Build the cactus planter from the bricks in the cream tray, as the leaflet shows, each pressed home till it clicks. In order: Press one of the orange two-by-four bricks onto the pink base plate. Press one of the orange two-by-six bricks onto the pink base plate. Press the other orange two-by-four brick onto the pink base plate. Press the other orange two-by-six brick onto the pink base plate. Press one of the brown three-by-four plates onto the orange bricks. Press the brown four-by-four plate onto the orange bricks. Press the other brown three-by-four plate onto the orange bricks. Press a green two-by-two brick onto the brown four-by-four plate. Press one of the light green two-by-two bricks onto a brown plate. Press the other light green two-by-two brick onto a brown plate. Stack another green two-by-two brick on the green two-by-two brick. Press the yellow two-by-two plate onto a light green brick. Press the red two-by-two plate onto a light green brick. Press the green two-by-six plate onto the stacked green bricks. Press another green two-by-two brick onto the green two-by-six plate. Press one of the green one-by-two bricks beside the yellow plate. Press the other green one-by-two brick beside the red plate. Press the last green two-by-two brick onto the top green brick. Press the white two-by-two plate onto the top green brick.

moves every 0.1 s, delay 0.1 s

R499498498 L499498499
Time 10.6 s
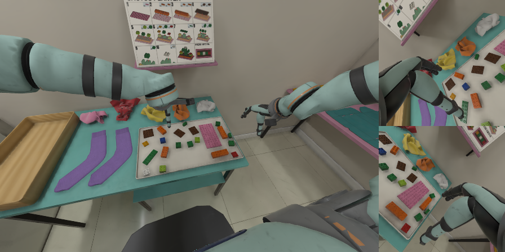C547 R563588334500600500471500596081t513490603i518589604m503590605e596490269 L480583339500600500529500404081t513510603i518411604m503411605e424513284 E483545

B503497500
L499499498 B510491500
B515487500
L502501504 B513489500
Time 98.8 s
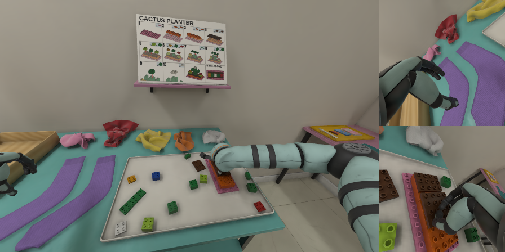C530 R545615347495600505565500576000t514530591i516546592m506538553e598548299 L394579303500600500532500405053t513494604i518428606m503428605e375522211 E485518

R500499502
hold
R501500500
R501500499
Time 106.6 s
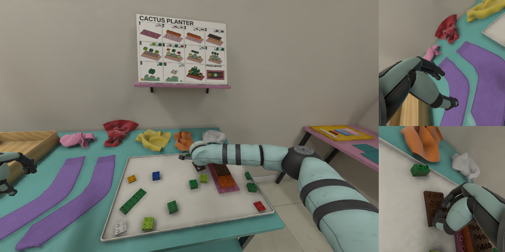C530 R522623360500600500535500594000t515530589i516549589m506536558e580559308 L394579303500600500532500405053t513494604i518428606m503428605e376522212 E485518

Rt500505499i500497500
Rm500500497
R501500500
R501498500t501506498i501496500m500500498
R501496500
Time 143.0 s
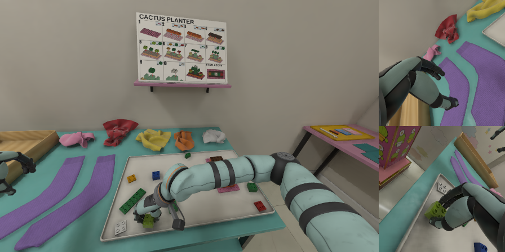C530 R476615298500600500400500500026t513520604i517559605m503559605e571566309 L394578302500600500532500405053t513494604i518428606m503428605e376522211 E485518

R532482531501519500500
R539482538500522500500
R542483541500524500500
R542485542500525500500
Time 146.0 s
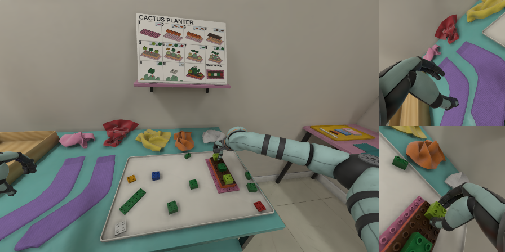C530 R542610366498600500481500598026t512520604i517558605m503559605e604553295 L394578303500600500532500405053t513494604i518428606m503428605e375522211 E485518

R501499499
R500500500
R499500500
hold
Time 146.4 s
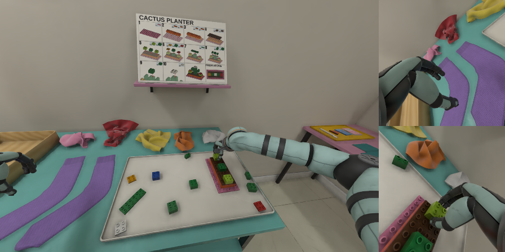C530 R543610367498600500481500598026t512520604i517558605m503559605e604553295 L394578303500600500532500405053t513494604i518428606m503428605e375522211 E485518

R499500499
R500501498
R500502498
R501504499
R501507499
R500509499
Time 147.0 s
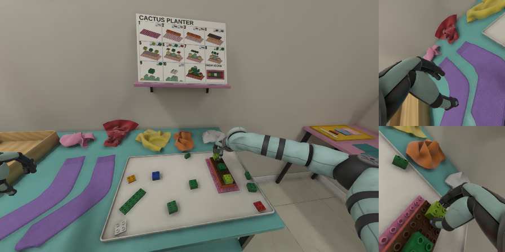C530 R543610367498600500481499598026t512520604i517558605m503559605e604554296 L394578303500600500532500405053t513494604i518428606m503428605e375522211 E485518

R500509499
R501509499
hold
hold
R501502499
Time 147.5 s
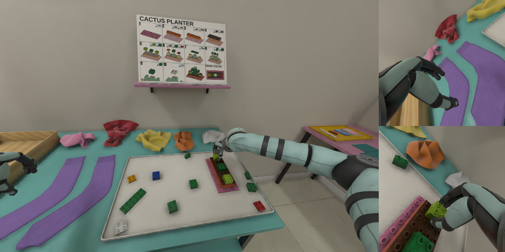C530 R543611368498600501481499598026t512520604i517558605m503559605e604554297 L394578303500600500532500405053t513494604i518428606m503428605e376522212 E485518

R502496499499500501500
hold
hold
R501498498
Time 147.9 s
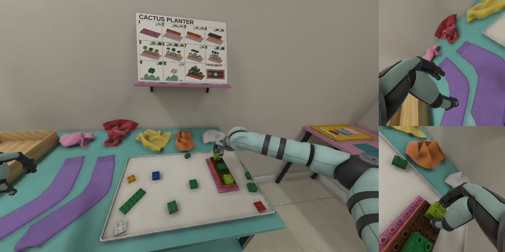C530 R543610366498600500482500598026t512520604i517558605m503559605e604553295 L394578303500600500532500405053t513494604i518428606m503428605e375522211 E485518

R502498498
R501499499
R500499500
R499499500
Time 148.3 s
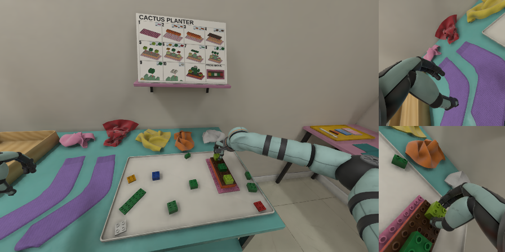C530 R543610366497600500482500598026t512520604i517558605m503559605e605553295 L394578303500600500532500405053t513494604i518428606m503428605e375522211 E485518

R498500500
R498500499
R499500497
R500501498
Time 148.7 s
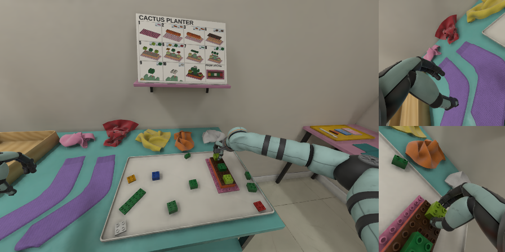C530 R543610367498600500482500598026t512520604i517559605m503559605e604554295 L394578303500600500532500405053t513494604i518428606m503428605e375522211 E485518

R501503499
R501506499
R501508499
R501508499
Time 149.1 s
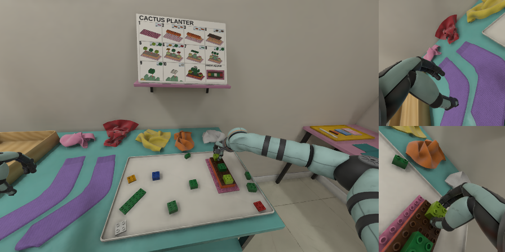C530 R543611367497600500481499598026t512520604i517559605m503559605e604554296 L394578303500600500532500405053t513494604i518428606m503428605e375522212 E485518

hold
hold
R500502499t501512497i500493498m500495499
R501498499t501500500i500499500m500499500
R501496499t500499500i500501500m500501500e499495501
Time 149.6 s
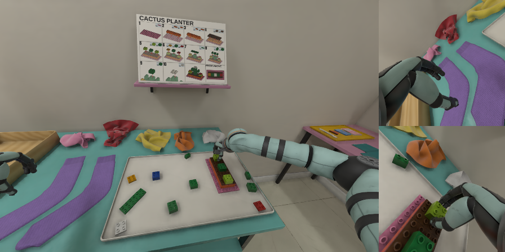C530 R543611367497600500481499598026t512520604i517559605m503559605e604554296 L394578303500600500532500405053t513494604i518428606m503428605e375522212 E485518

R500493499t500499500i500502500m500502500
R499486497500500499500t500499500i500502500m500503500
R496481494501500497500t500498500i500503500m500503500
R489484486t500492500i500508500m500508500
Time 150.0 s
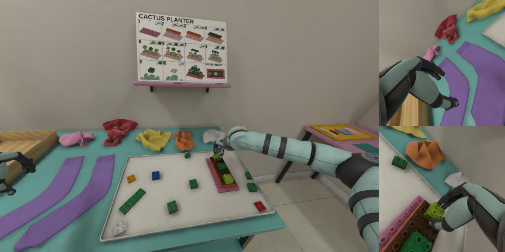C530 R543608366498600500481500598031t512518604i517561605m503561605e604551295 L394578302500600500532500405053t513494604i518428606m503428605e375522210 E485518

R481491478500499499500t500489500i500511500m500510500
R474496471499498500500i501509500
R470498466499498500500t501495500
R469499464500498500500
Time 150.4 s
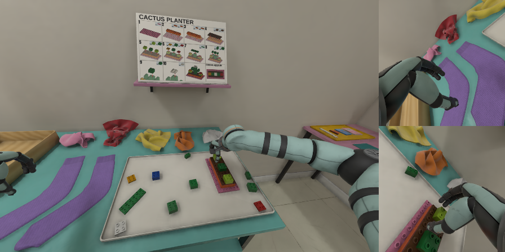C530 R535604358500600500480500598049t512508604i517570605m503570605e603550296 L394578303500600500532500405053t513494604i518428606m503428605e375522211 E485518

R468501464500498500500
R469505465499498500500
R473507468499498500500
R480506476
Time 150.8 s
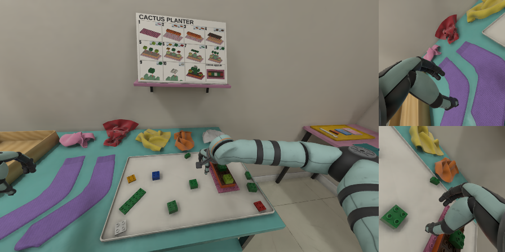C530 R521605342500600500477500597052t513507604i518572605m503572605e598551299 L394578303500600500532500405053t513494604i518428606m503428605e375522211 E485518

R487504485500499500500
R494502492
hold
hold
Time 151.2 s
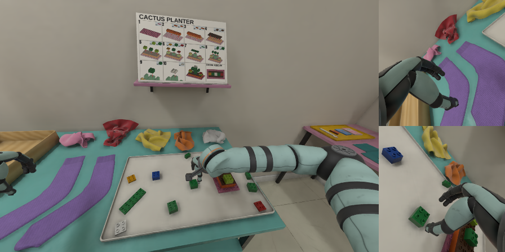C530 R515608335501600501476500597052t513507604i518572605m503572605e594553302 L394578303500600500532500405053t513494604i518428606m503428605e376522211 E485518

hold
R497512496t500506500i500495500m500495500
R493524493499500501500
R495524494t500506500i500495500m500495500
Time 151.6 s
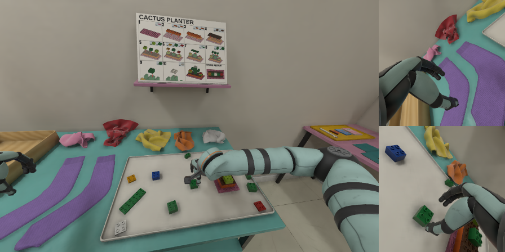C530 R513612334500600500476500597048t513509604i518570605m503570605e593554302 L394578303500600500532500405053t513494604i518428606m503428605e375522211 E485518

R499518497t500505500i500495500m500495500e496509501
R501509498t500504500i500495500m500495500
R501501499t500504500i500495500m500495500
Rt500504500i500495500m500495500
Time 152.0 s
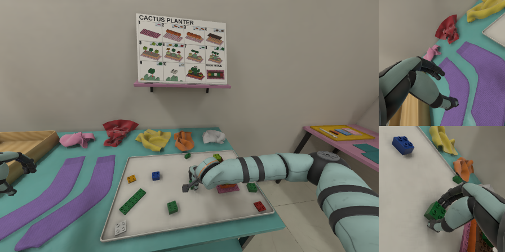C530 R512619333500600499476501597036t513515604i518564605m503564605e592559303 L394578303500600500532500405053t513494604i518428606m503428605e375522211 E485518

Rt500504500i500495500m500495500
Rt500504500i500495500m500495500
Rt500499500i500495500m500495500
Rt500504499i500498499m500498499
Rt501514497i500493498m500496498
